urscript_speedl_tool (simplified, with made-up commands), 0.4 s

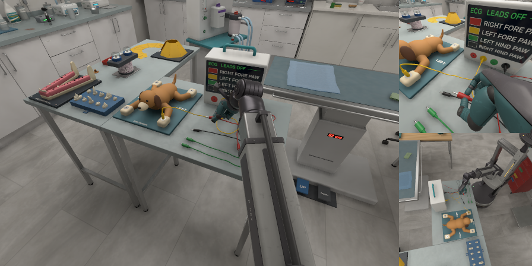R 55 495 622, -54 84 -8, 21 23 95, 0, tips 18 37 104, 19 57 103, 7 32 70, -8 29 64, -17 31 56. Base. Camera 1438, 0 67 74, 100 0 0

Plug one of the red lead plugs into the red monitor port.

speedl(in_tool([0.040, 0.078, -0.012, -0.33, 0.15, 0.60]), a=5)
rq_move(255)
set_thumb([0.000, 0.000, 0.000])
set_index([0.000, 0.000, 0.000])
set_middle([0.000, 0.000, 0.000])
set_ring([0.000, 0.000, 0.000])
set_little([0.000, 0.000, 0.000])
set_base([0.000, 0.000, 0.000])
